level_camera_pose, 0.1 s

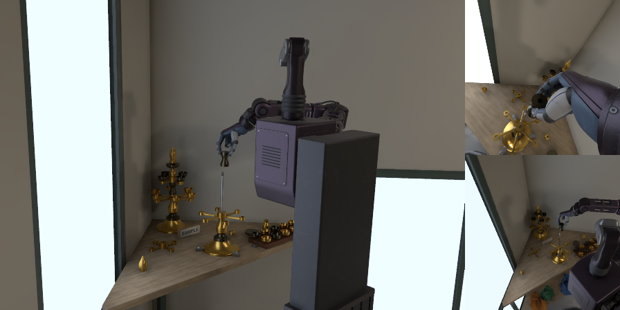R -17 344 1728, -20 93 -32, -85 0 53, 23, tips 12 21 104, 20 57 105, 5 57 105, -8 36 47, -19 35 42. Base. Camera 704, 0 20 98, 100 -2 0
R496586682480593468415500553023t500500500i500500500m500500500r500500500l500500500 B500500500

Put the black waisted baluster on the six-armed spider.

R494587678486593465407500537009t502517495i498490497m500492497
